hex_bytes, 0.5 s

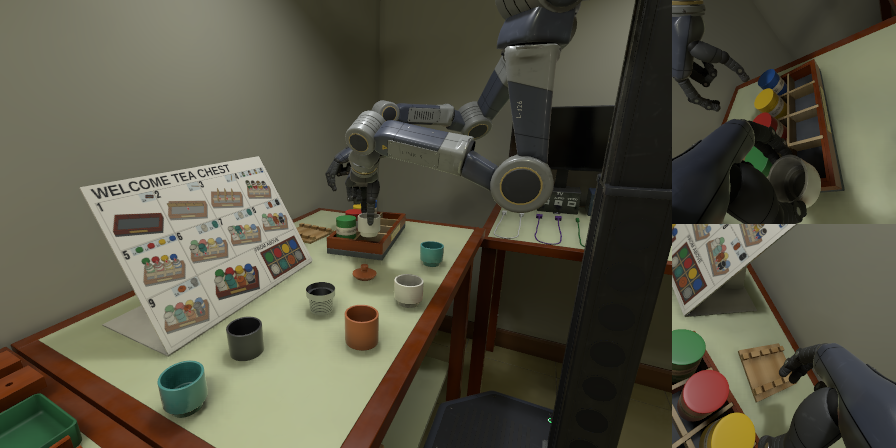R 30 214 1058, 0 100 0, -100 0 -8, 69, tips 15 5 124, 23 89 125, 6 89 125, -10 40 66, -22 40 59. L 75 250 853, 0 100 -1, 0 -1 -100, 47, tips 15 -15 124, 24 -78 125, 6 -78 125, -10 -42 56, -22 -42 51. Base. Camera 368, -1 30 95, 100 3 0

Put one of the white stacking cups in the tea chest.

80080080080080080047580080080080080080080080080080080080080080080084E62F82B80B804967A98800800800800800800800800800800800800800800800800800800
